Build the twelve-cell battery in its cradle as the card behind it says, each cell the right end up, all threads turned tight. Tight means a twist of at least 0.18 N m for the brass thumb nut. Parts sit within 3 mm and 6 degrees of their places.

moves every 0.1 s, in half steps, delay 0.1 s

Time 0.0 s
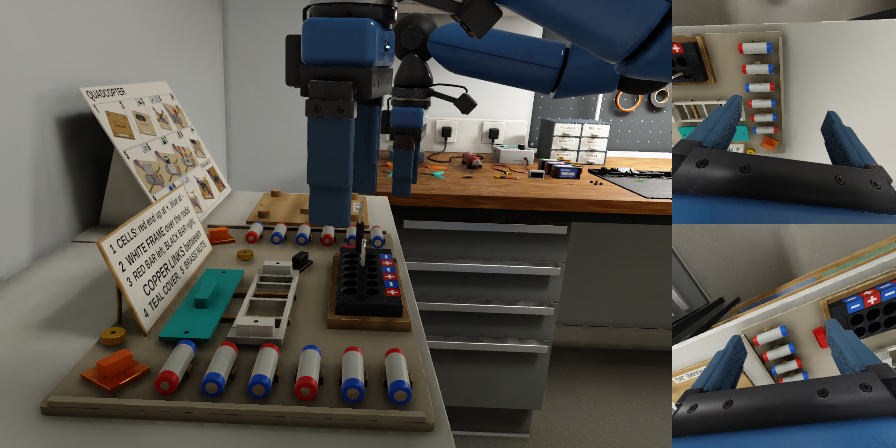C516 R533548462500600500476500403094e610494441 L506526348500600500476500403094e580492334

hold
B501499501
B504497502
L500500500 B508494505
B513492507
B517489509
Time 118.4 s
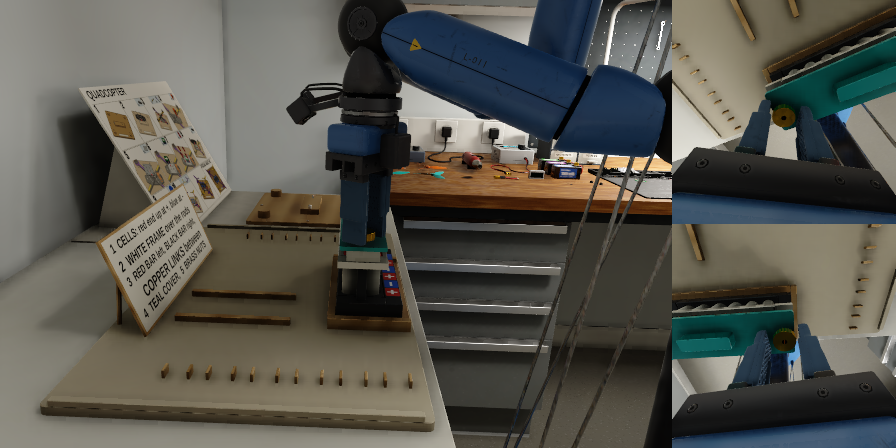C516 R514548441500600500491500600033e588508466 L513548396500600499560500580027e585508366

hold
R500500500500508500500 L500500500500510500500
R500500500500550500492 L500500500500550500500
R500500500500594500500 L500500500500592500490
R500500500500612500500 L502500501501612498500
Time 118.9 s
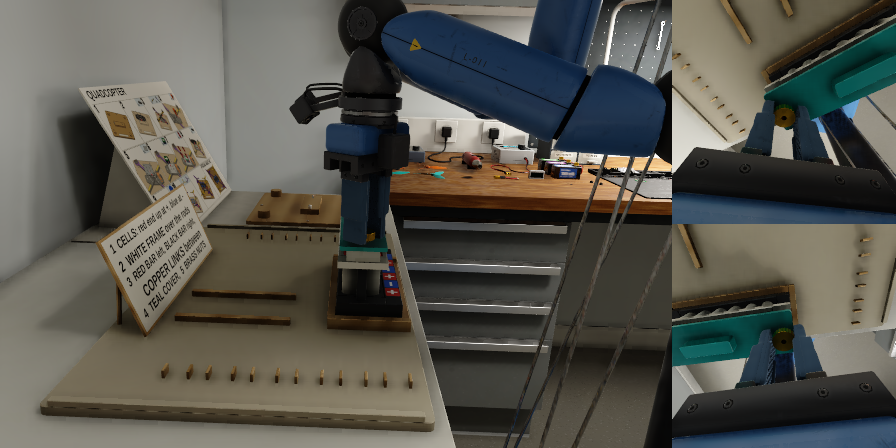C516 R514548441500600500508500600024e588508466 L513548396500600499572500569025e584508366

R500500500500616500500 L502500501501616498500
R500500500500616500500 L502500501501616498500
R500500500500616500500 L502500501501616498500
R500500500501616498500 L502500501501618498500
R500500500501616498500 L502500501501618498500
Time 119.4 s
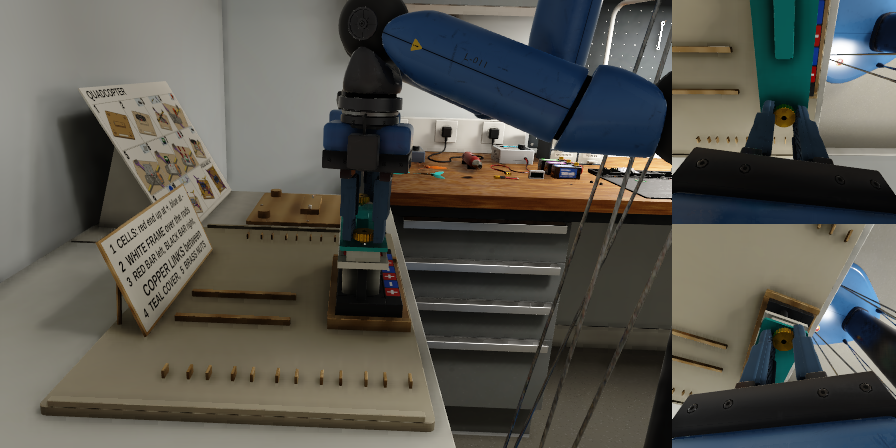C516 R514548441500600500592500539024e588508466 L513548396500600500595500468025e585508366

R500500500500616500500 L502500501501616498500
R500500500500618500500 L502502501501616498500
R500500500500618500500 L502502501498616499500
R500500500500616500500 L502502501498616499500
R503500499500616500500 L502502501501618498500
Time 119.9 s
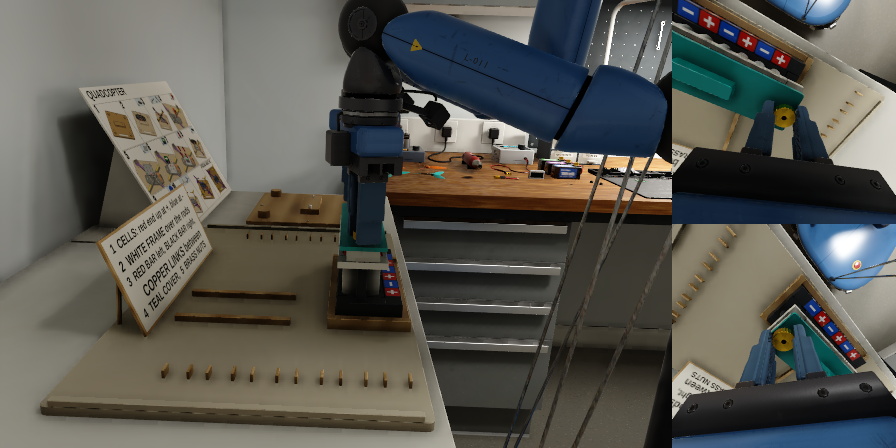C516 R514548441500600500576500434024e588508466 L513548396500600500514500401025e585508366

R503500499500616500500 L502502501501618498500
R503500499500616500500 L502502501500616500500
R503500499500616500500 L502502501500616500500
R501500498500616500500 L500502500500616500500
R501500498500616500500 L500502500500616500500
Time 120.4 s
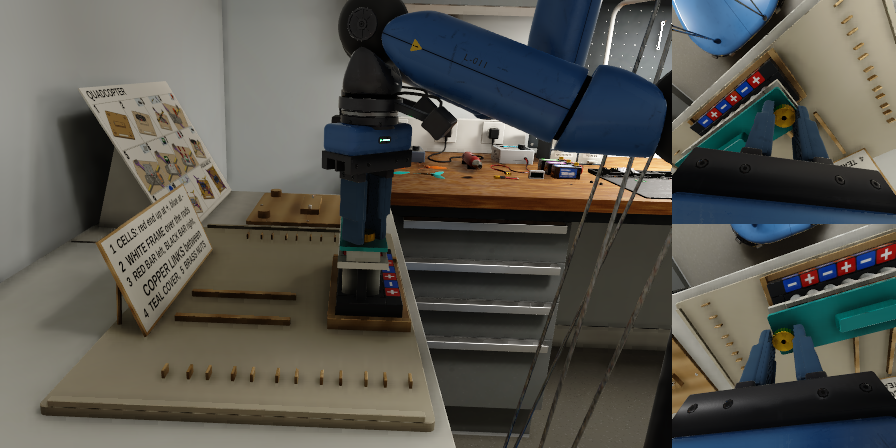C516 R514549441500600500475500403024e588508466 L513548396500600500417500444025e585508366

R501500498500616500500 L500502500500616500500
R501500498500616500500 L500502500500616500500
R501500498500616500500 L502502501500616500500
R501500498500618500500 L502502501500618500500
R501500498500618500500 L500502500500618500500
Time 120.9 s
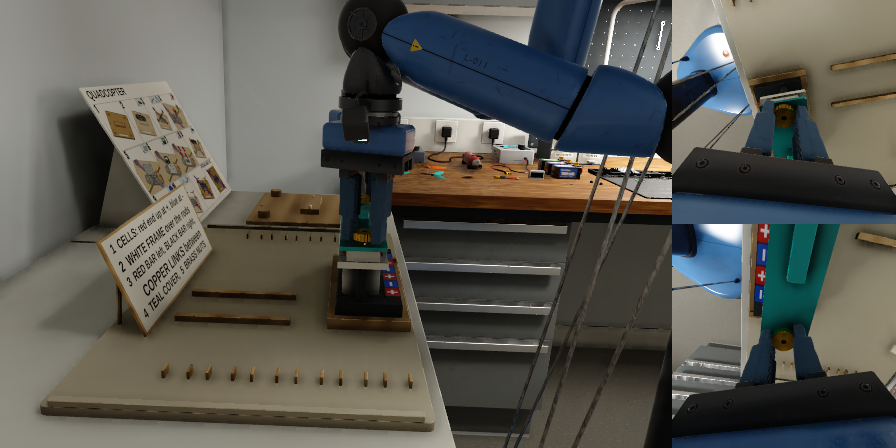C516 R514549441500600500402500479024e588508466 L513548396500600500413500549025e585508366

R501500498500616500500 L500502500500616500500
R501500498500616500500 L500502500500616500500
R499500497500608500510 L500502500500608500510
R499500497500566500508 L500502500500568500507
R499500497500522500500
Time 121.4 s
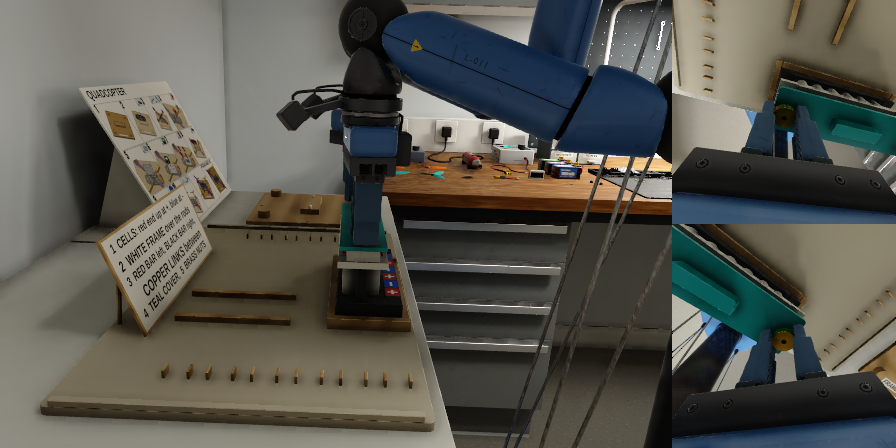C516 R514549441500600500436500577024e588508466 L513549396500600500504500600025e585508366

hold
hold
L500500500500500500500
hold
hold
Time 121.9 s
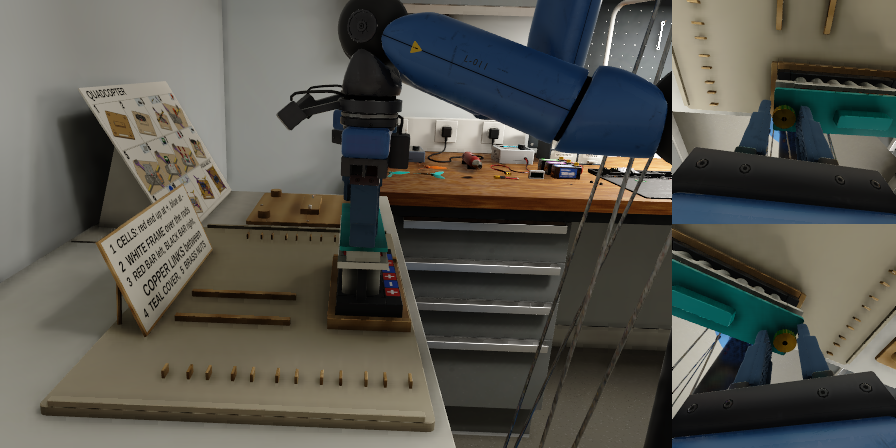C516 R514549440500600500444500583032e587508466 L513549396500600500514500599032e585508366

R502500501499452502500 L502498501500450500500
R502500501499402502500 L500498500500402500500
R500500500500386500500 L500500500500386500500
R500500500501384498500 L500500500500384500500
R500500500500384500500 L500500500500384500500
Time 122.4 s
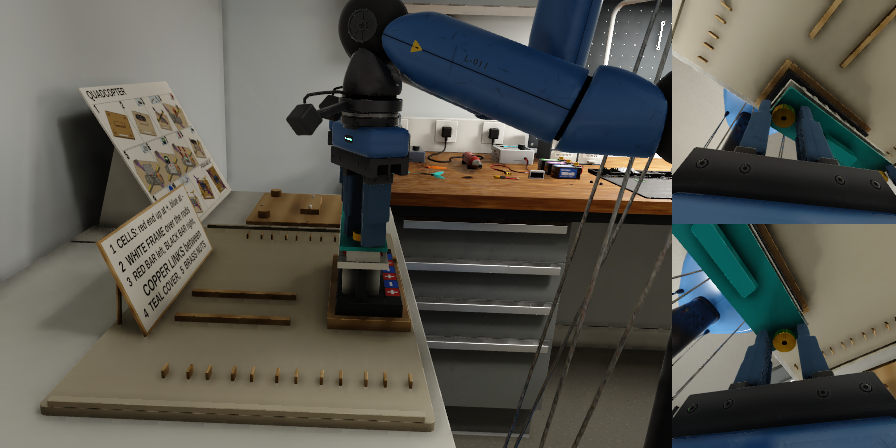C516 R514549441500600500404500528032e588508466 L513549396500600500447500585032e585508366

R500498500500384500500 L500500500500384500500
R501498503500384500500 L503498499500384500500
R501500503500384500500 L503498499500384500500
R500500500500384500500 L500500500500384500500
R500500500500384500500 L500500500500384500500
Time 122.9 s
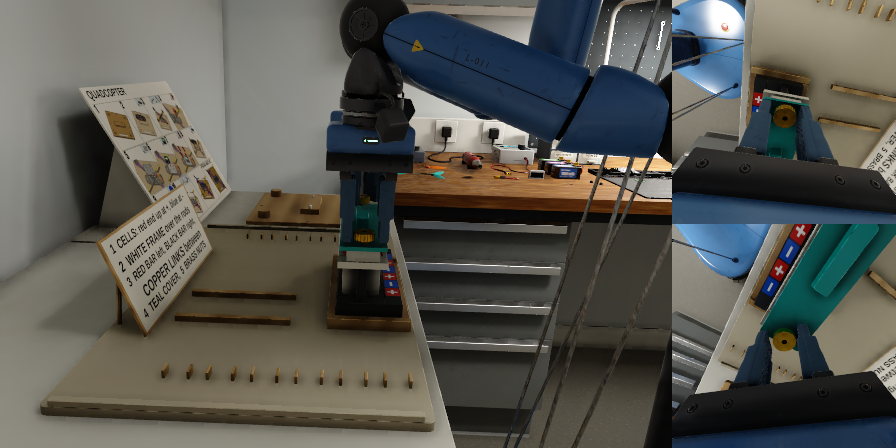C516 R514549441500600500432500427032e588508466 L513549396500600500400500490032e585508366

R500500500500384500500 L500500500500384500500
R500500500500384500500 L500500500500384500500
R500500500500384500500 L502500501500384500500
R502500501500384500500 L502498501500384500500
R502500501500384500500 L500498500500384500500
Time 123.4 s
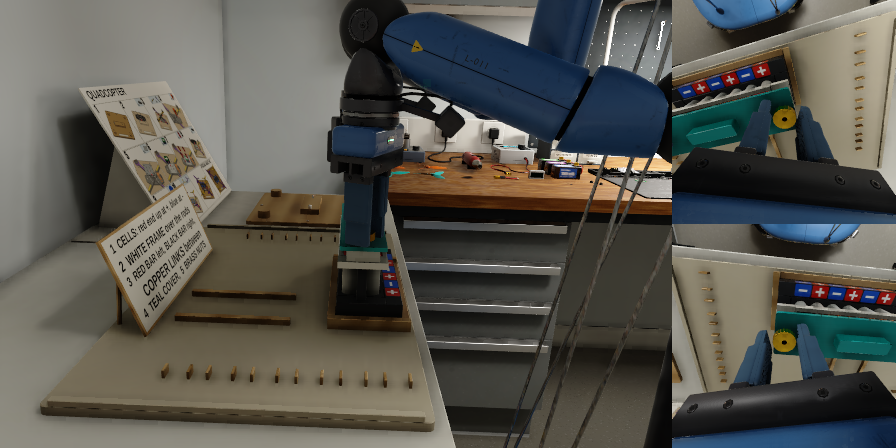C516 R514549441500600500546500411032e588508466 L513549396500600500475500403032e585508366

R500498500500384500500 L500498500500384500500
R499498502500384500500 L500500500500384500500
R499500502500384500500 L500500500500384500500
R500500500499384502500 L500500500500384500500
R500500500499384502500 L500500500500384500500
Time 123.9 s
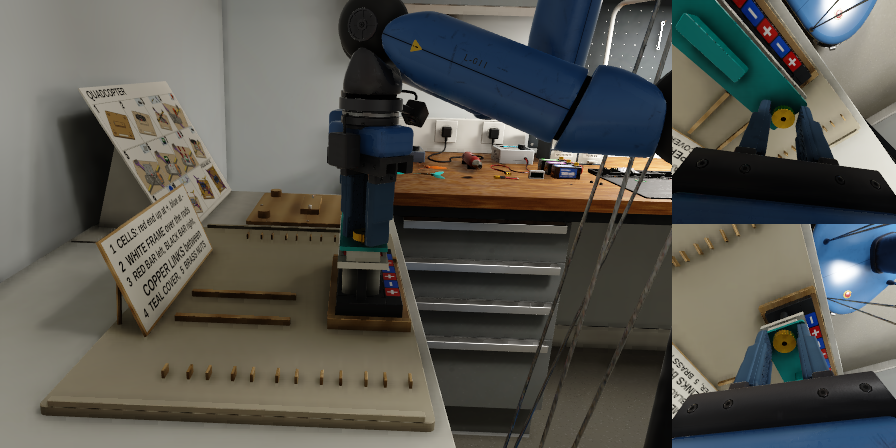C516 R514549441500600500599500490032e588508466 L513549396500600500568499426032e585508366

R502500501502384501500 L502498501500384500500
R502500501502384501500 L502498501500384500500
R500500500500384500500 L500500500499384502500
R500500500500384500500 L500500500499384502500
R500498500500384500500 L500500500500384500500
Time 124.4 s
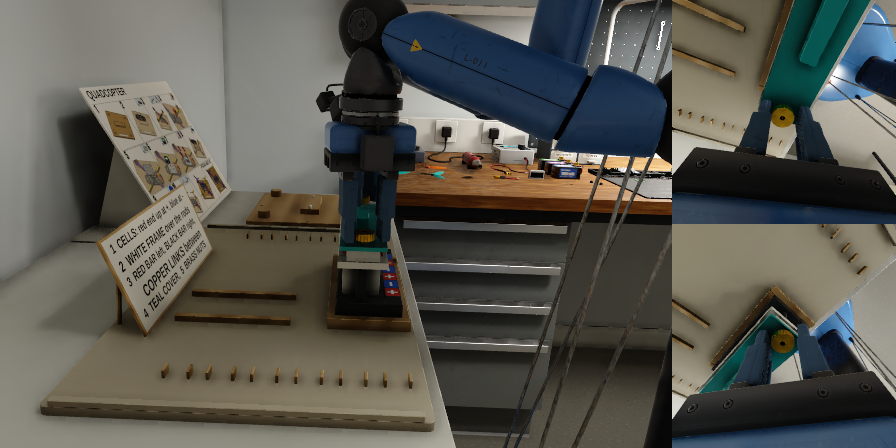C516 R514549441500600500544500590032e588508466 L513548396500600500593500538032e585508366

R500498500499390502485 L500500500500392500486
R500500500499432502500 L500498500500432500500
R502500501500478500500
R501500503
L502500501500500500500
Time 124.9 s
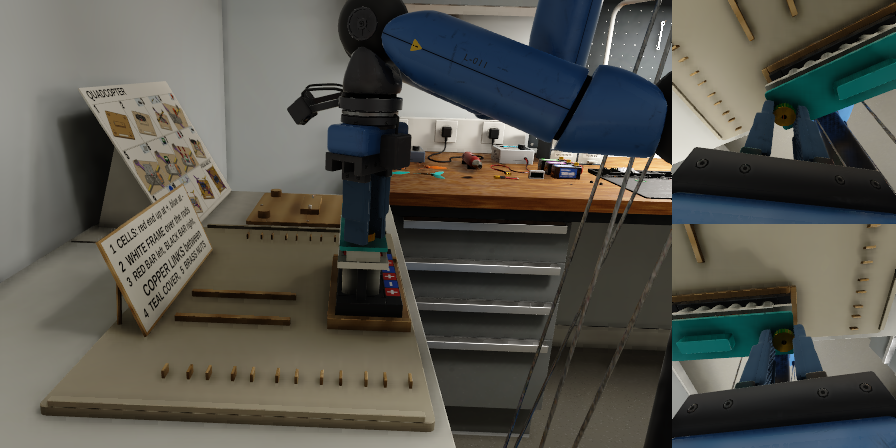C516 R514549441500600499493501600024e588508466 L513548396500600500561500579025e585508366

hold
R501500503500508500492 L502500501500508500500
R501500503501550498500 L502500501500550500490
R501500503501594498500 L502500501500594500500
R500500504500614500500 L503500504500612500500
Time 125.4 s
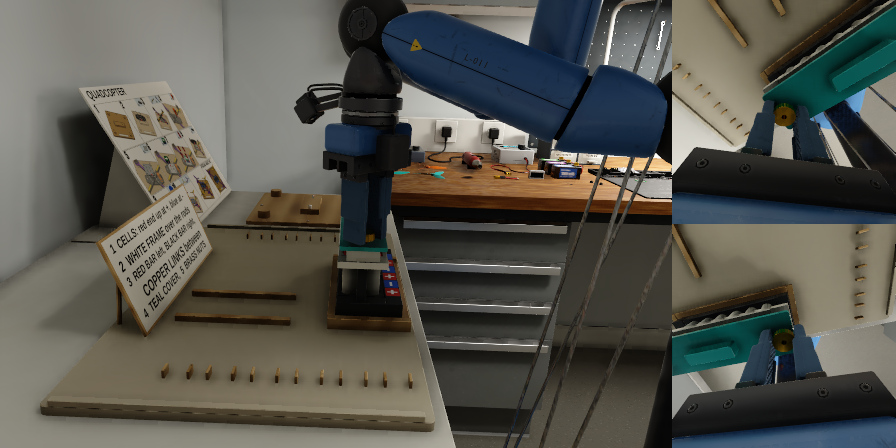C516 R514549441500600499518501598024e588508466 L513548396500600500579500561025e585508366

R500500504500618500500 L503500504500616500500
R500500504500618500500 L503500504501618498500
R501500503500618500500 L503500504501618498500
R501500503500620500500 L505500503500618500500
R501500503500620500500 L505500503501618498500
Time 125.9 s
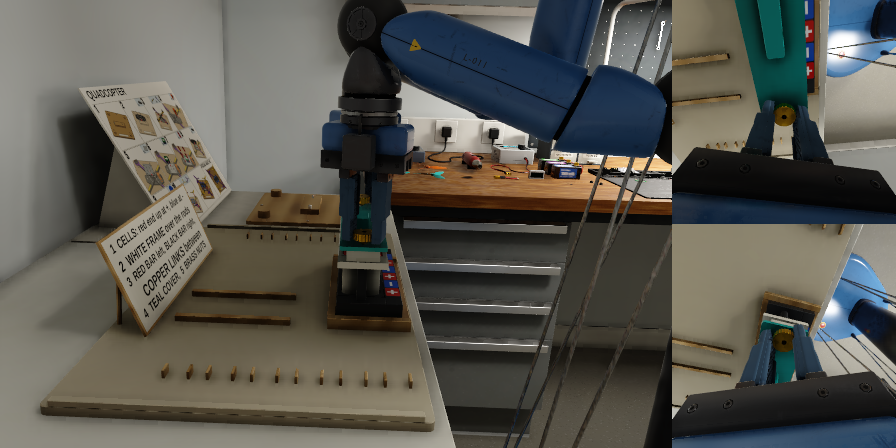C516 R514549441499600500596501529024e588508467 L513548396500600500590500457025e585508366

R500500504500618500500 L505500503501618498500
R500500504498618499500 L505500503501618498500
R500500504498618499500 L505500503501618498500
R500500504501618498500 L505500503501618498500
R500500504501618498500 L505500503501618498500
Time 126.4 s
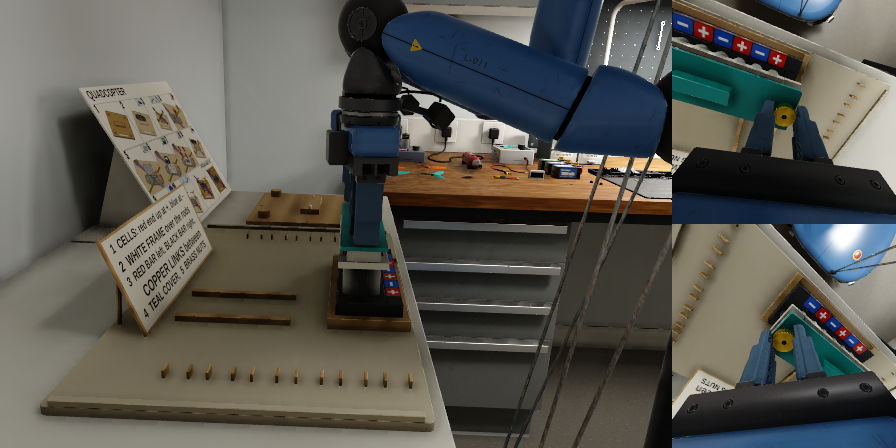C516 R514549441500600499568500427024e588508467 L513548396500600500502500400025e585508366

R500500504500618500500 L504500500499618497500
R500500504500618500500 L504500500499618497500
R500500504500618500500 L504500500501616498500
R500500504500618500500 L504500500500616500500
R500500504500618500500 L504500500498618499500
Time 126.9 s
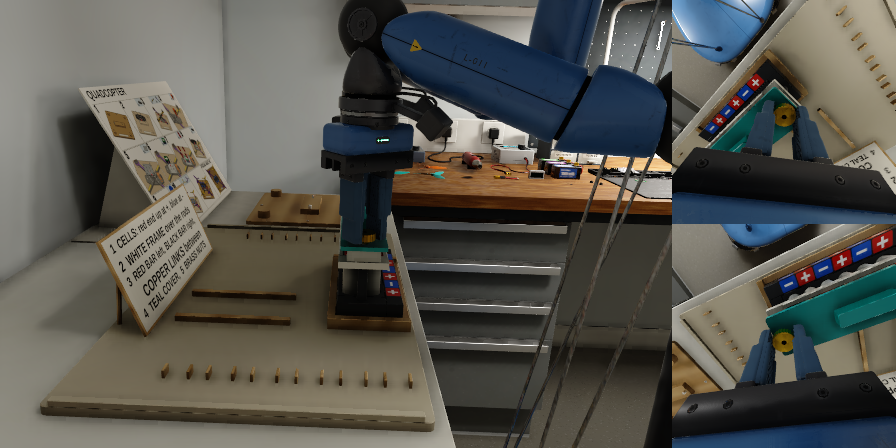C516 R514549441500600500465500406024e588508466 L513548396500600500412500453025e585508366

R500500504500618500500 L503500499498618499500
R500500504500618500500 L503500499500618500500
R500500504500618500500 L503502499500618500500
R500500504500618500500 L503502499498616499500
R500500504500618500500 L503502499498616499500
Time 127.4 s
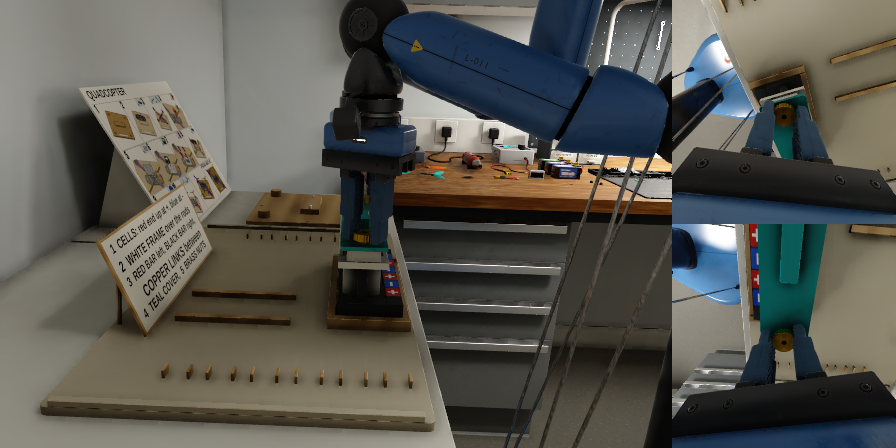C516 R514549441500600499401500489024e588508466 L513549396500600500419500559025e585508366

R500500504500618500500 L500502500500618500500
R500500504500618500500 L500502500500618500500
R500500504501610498510 L500502500500608500510
R500500504501570498508 L500502500500566500507
R500500504500526500500 L500502500500524500500
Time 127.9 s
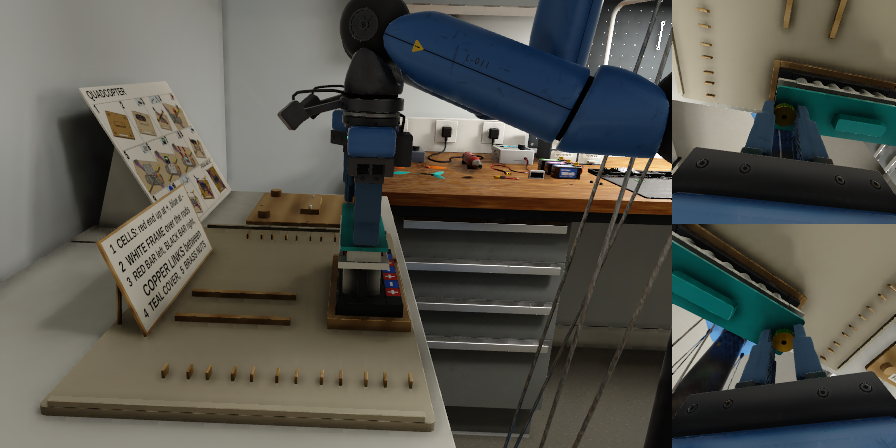C516 R514549441500600500440500580024e588508466 L513549396500600500509500600025e585508366

hold
R501500503
hold
L500498500
hold
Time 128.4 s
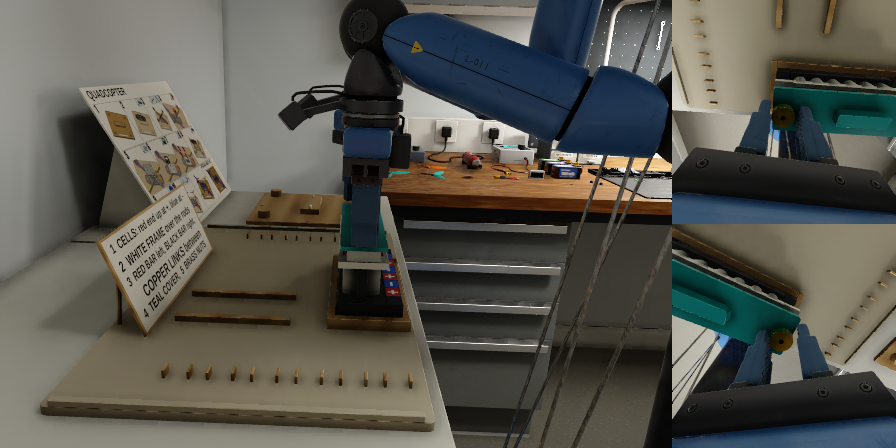C516 R514549441499600500444500583032e588508467 L513549396500600500513500599032e585508366

hold
hold
hold
R500500500500452500500 L502500501500452500500
R500500500500402500500 L502500501500402500500
R500500500500386500500 L500500500500386500500
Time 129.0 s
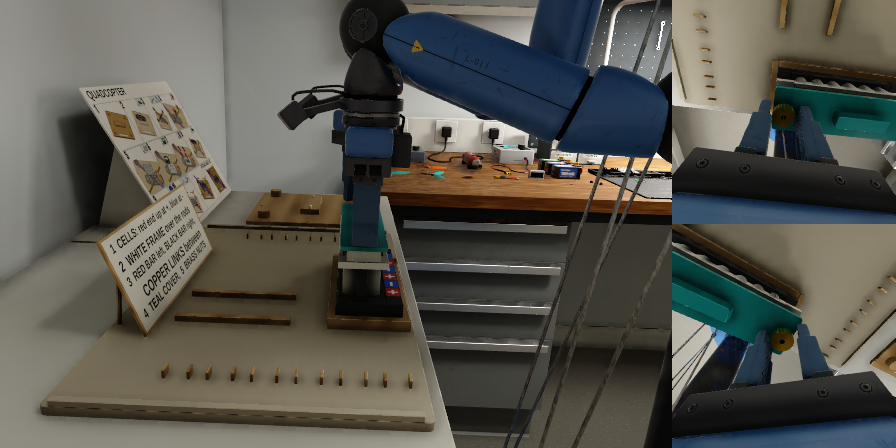C516 R514549441500600500432500574032e588508467 L513549396500600500499500600032e585508366

R500500500500384500500 L500500500498384499500
R500500500500384500500 L500500500498384499500
R500498500500384500500 L500498500500384500500
R500498500500384500500 L500498500500384500500
R500500500500384500500 L500500500500384500500
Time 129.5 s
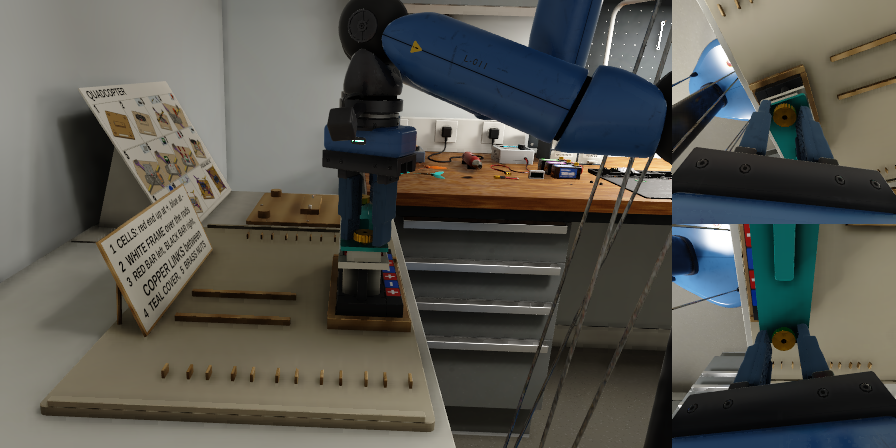C516 R514549441500600499407500462032e588508466 L513549396500600500406500534032e585508366

R500500500500384500500 L500500500500384500500
R500500500500384500500 L500500500500384500500
R500500500500384500500 L500500500500384500500
R500498500499384502500 L500500500498384499500
R500498500499384502500 L500500500498384499500
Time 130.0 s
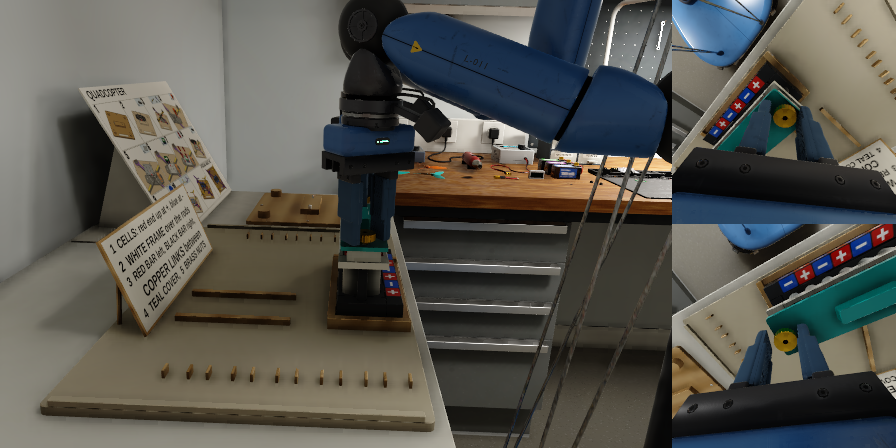C516 R514549441500600500481500402032e588508466 L513549396500600500420500439032e585508366

R500500500502384501500 L500498500499384502500
R500500500502384501500 L502498501499384502500
R501500498500384500500 L502500501500384500500
R500500500500386500500 L500500500500384500500
R500500500500386500500 L498500499500384500500
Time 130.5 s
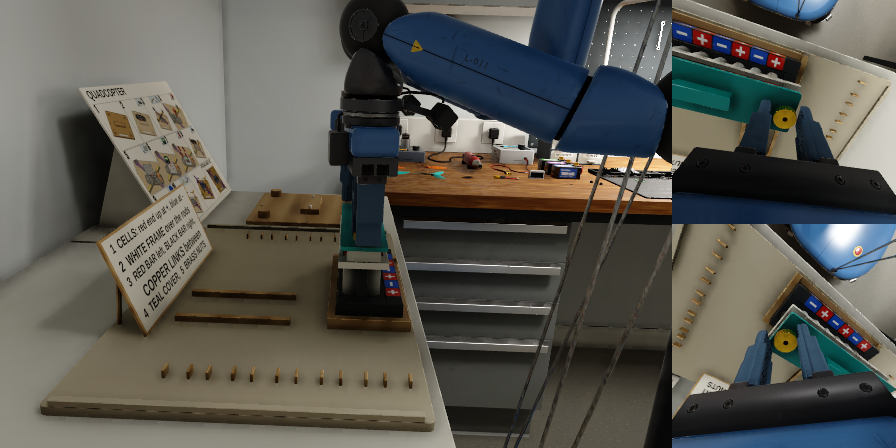C516 R514549441500600500580500439032e588508466 L513549396500600500519500402032e585508366

R500500500500384500500 L500500500500384500500
R500498500500384500500 L500500500500384500500
R500498500500384500500 L500498500500384500500
R500500500500384500500 L500498500499384502500
R500500500500384500500 L500500500499384502500
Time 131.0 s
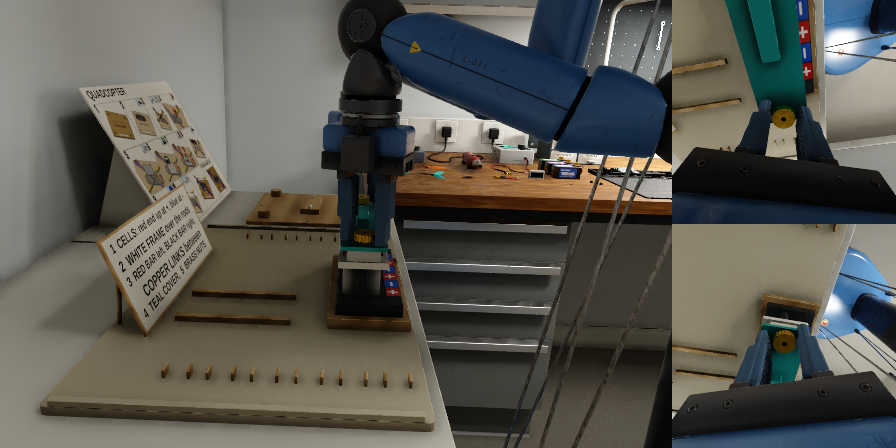C516 R514549441500600500590500543032e588508466 L513549396501600500596499473032e585508366

R500498500499384502500 L503500499500384500500
R500498500499384502500 L503500499500384500500
R500500500500392500485 L500500500500392500486
R500500500500434500500 L500500500500434500500
R500500500500478500500 L500500500500478500500
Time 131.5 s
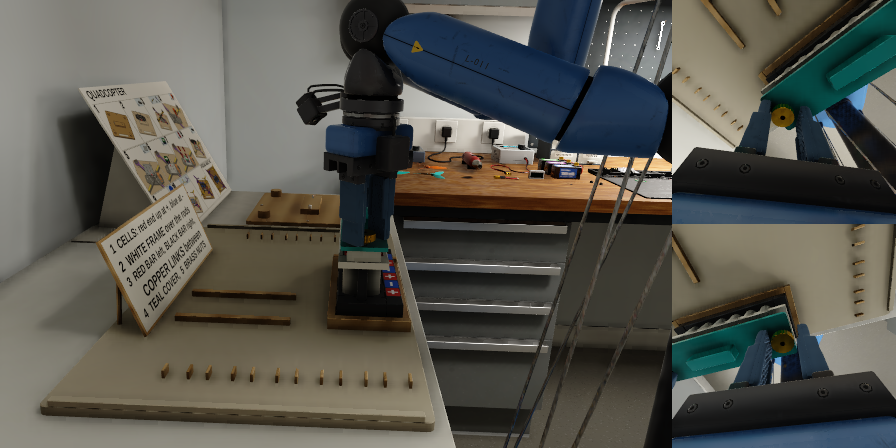C516 R514549441500600500498500600032e588508466 L513549396500600500565500576032e585508366

R500500500500496500500
hold
hold
hold
hold
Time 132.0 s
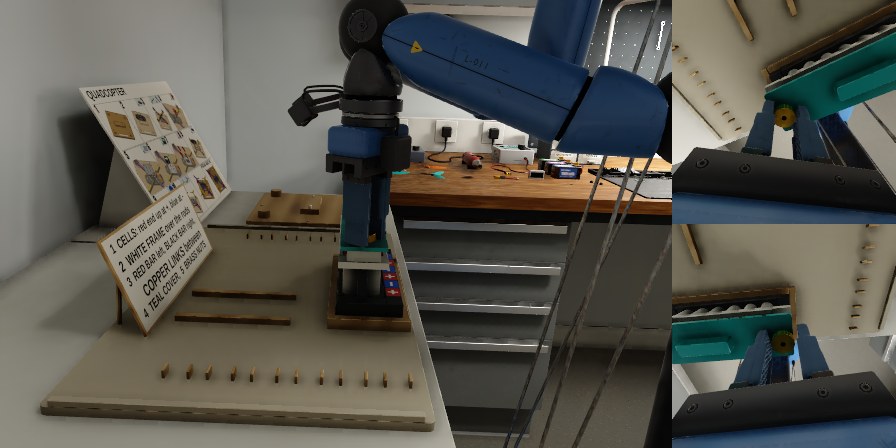C516 R514549441500600500493500600027e588508466 L513549396500600500561500579025e585508366

L502498501500500500490
hold
R501498503500508500492 L502498501500508500500
R501500503500550500500 L502498501500550500500
R501500503500594500500 L502498501500594500500
R501500503500612500500 L501498503500612500500
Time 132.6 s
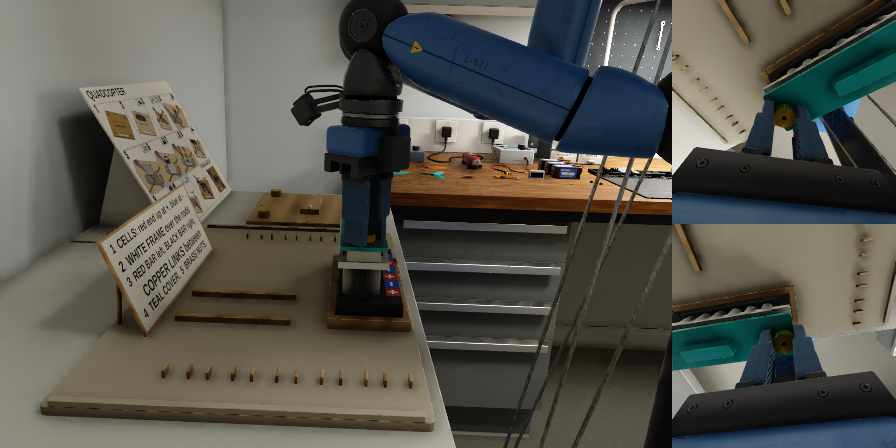C516 R514549441500600499519501598024e588508466 L513549396500600500580500560025e585508366

R501500503500616500500 L501500503500616500500
R502500501501616498500 L503500504501616498500
R502500501501616498500 L503500504501616498500
R500500500501616498500 L504500502501618498500
R500500500500616500500 L504500502501618498500
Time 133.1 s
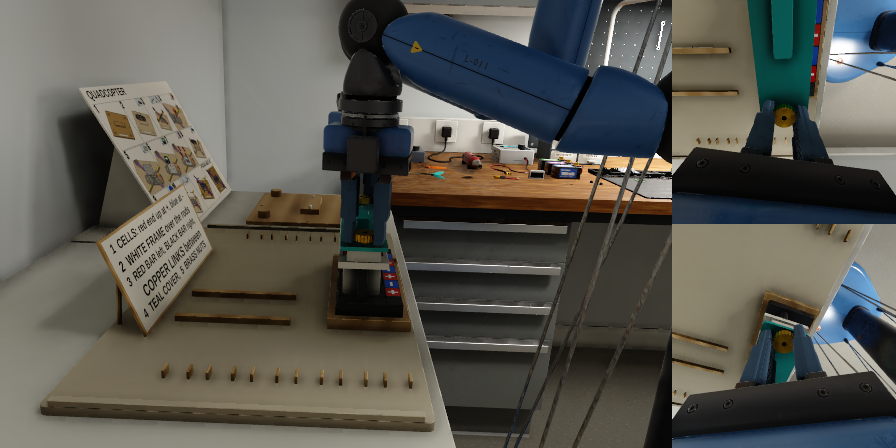C516 R514549441500600500593500538024e588508466 L513549396500600500594500467025e585508366

R500500500500616500500 L504500502501618498500
R498500499500616500500 L504500502501618498500
R497500501500616500500 L504500502501616498500
R497500501500616500500 L504500502501616498500
R497500501500618500500 L504500502501618498500
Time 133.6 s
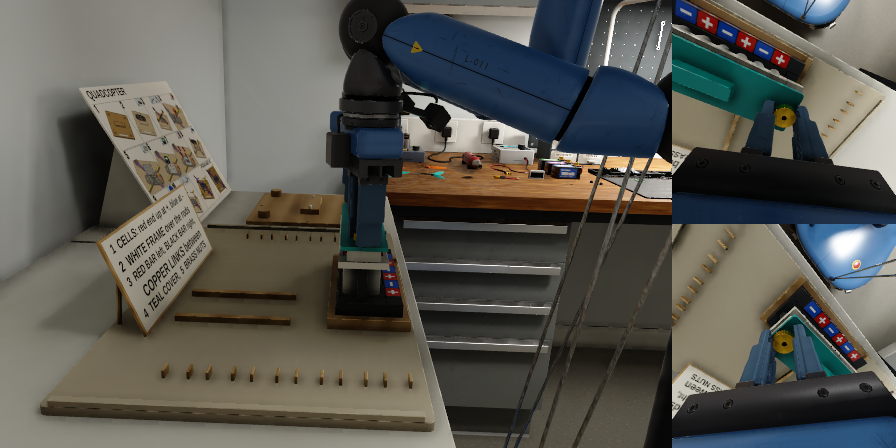C516 R514549441500600500567500426024e588508466 L513549396500600500502500400025e585508366

R497500501500618500500 L504500502499618497500
R496500503500616500500 L504500502499616497500
R496500503500616500500 L504500502500616500500
R496500503500616500500 L504500500500618500500
R495500504502616501500 L503500499499618497500
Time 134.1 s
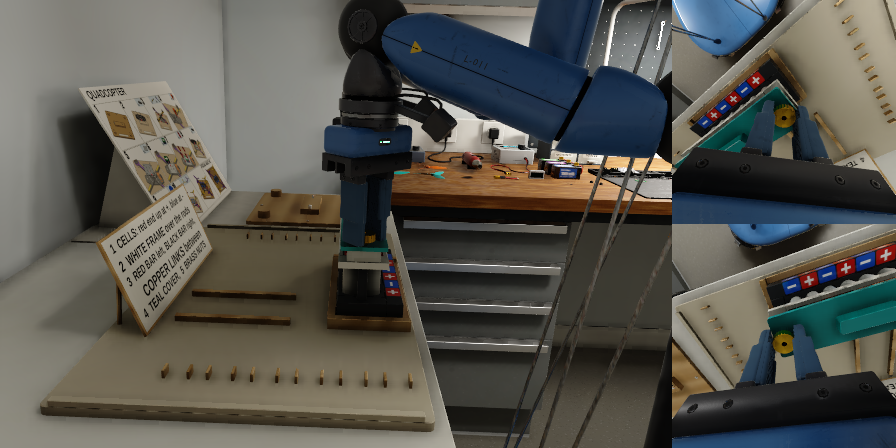C516 R515549441500600499474500403024e588508466 L513549396500600500417500444025e585508366

R495500504502616501500 L503500499498618499500
R497500505502616501500 L503500499500616500500
R497500505503616499500 L502500501498616499500
R497500505501618498500 L502500501498618499500
R499500506501618498500 L502500501501616498500
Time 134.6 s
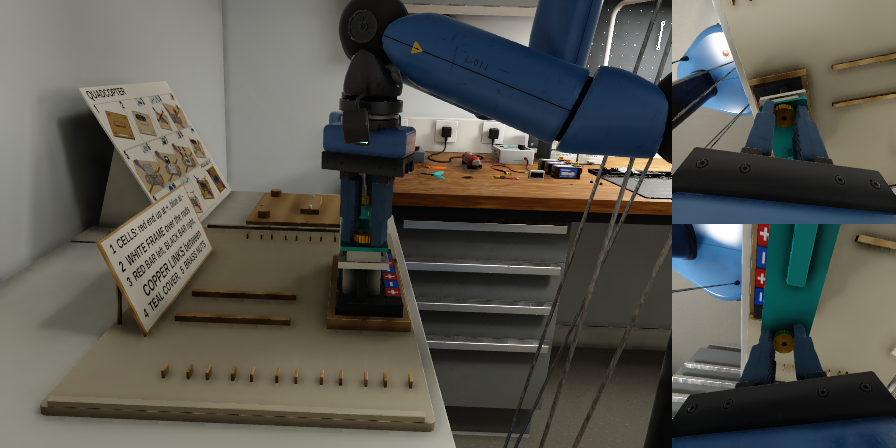C516 R514549440500600499402500479024e588508466 L513549396500600500413500550025e585508366

R499500506503616499500 L502500501501616498500
R499500506503616499500 L502500501500616500500
R500500504503608499510 L502500501500608500510
R500500504500568500508 L502500501500568500507
R502500505500524500500
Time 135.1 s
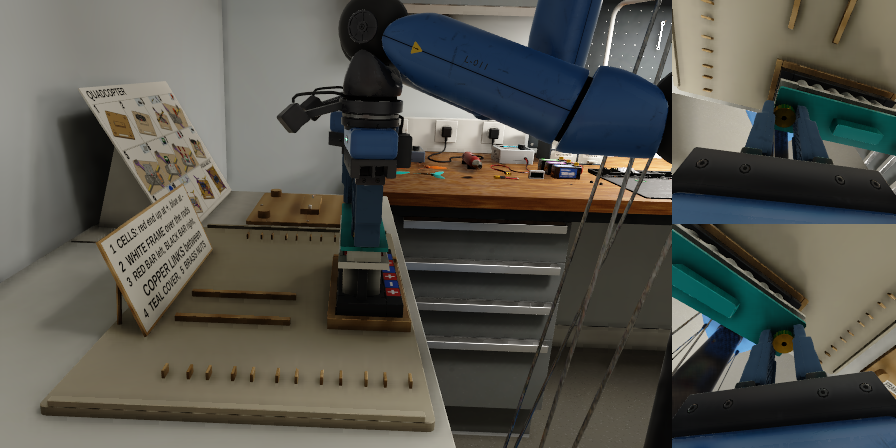C516 R514549440500600499436501577024e588508466 L513549396500600500504500600025e585508366

hold
R501500503 L499500502500500500500
hold
L500498500
hold
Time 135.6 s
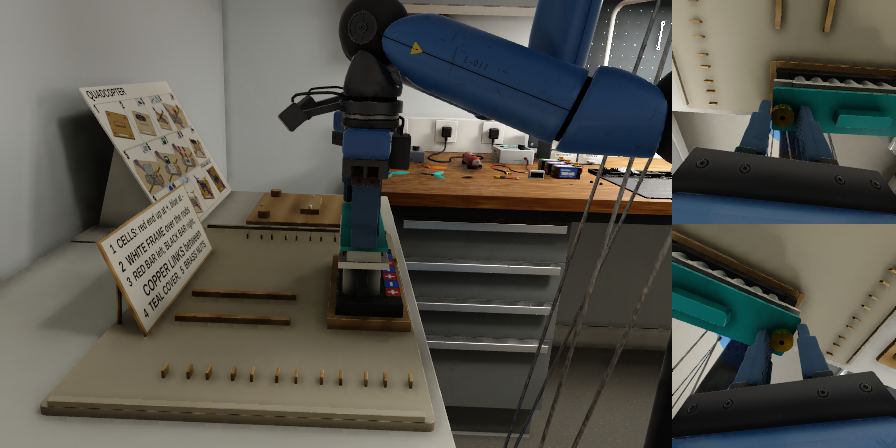C516 R514549441500600499445501584032e588508466 L513549396500600500514500599032e585508366

hold
hold
hold
R500498500500450500500 L500500500500450500500
R500498500500402500500 L500500500500402500500
